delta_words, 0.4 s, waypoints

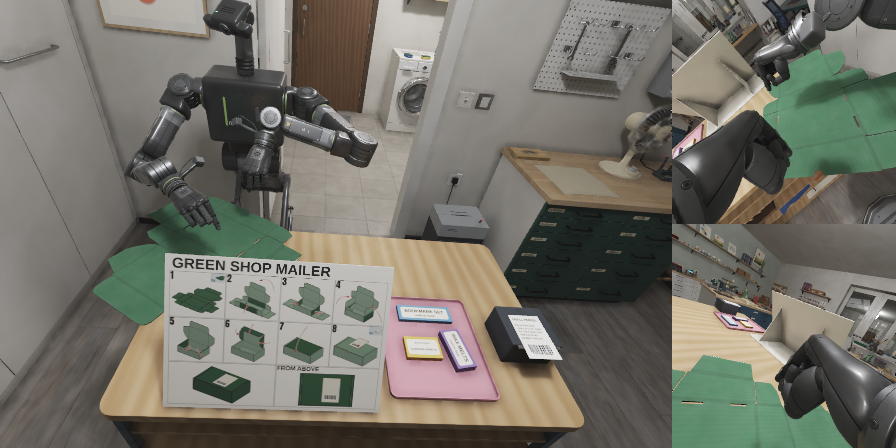R -264 591 714, 56 79 -24, 50 -56 -66, 0, tips 21 44 80, 18 45 124, 6 44 74, -10 40 66, -22 39 59. L -214 586 912, -9 100 0, 19 2 98, 0, tips 21 -44 81, 17 -48 124, 6 -44 74, -10 -40 67, -22 -38 59. Base. Camera 1564, 6 61 79, 99 -10 0

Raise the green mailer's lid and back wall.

R left 106 down 12 away 57 tipaway 12 cw 16 tipright 17t500500500i500502500m500500500r500500500l500500500 L left 28 down 39 near 49 tipnear 15 cw 14 tipleft 5t499500500i499499500m500500500r500500501l500500500 B500500500
